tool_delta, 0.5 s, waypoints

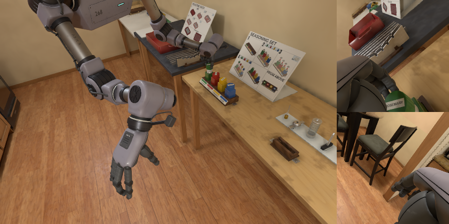R -135 485 311, 8 99 -11, -63 -3 -78, 96, tips 15 -12 123, 26 105 124, 5 106 125, -16 106 122, -40 102 103. L 186 672 1231, 0 100 0, 31 0 -95, 37, tips 15 -17 124, 23 -70 126, 5 -69 125, -12 -43 56, -28 -40 50. Base. Camera 809, -8 64 76, 99 13 0

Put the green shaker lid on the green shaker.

R500500500 L500499508500500500485t502478495i499511497m500510497r500500500l500500500 B500500500
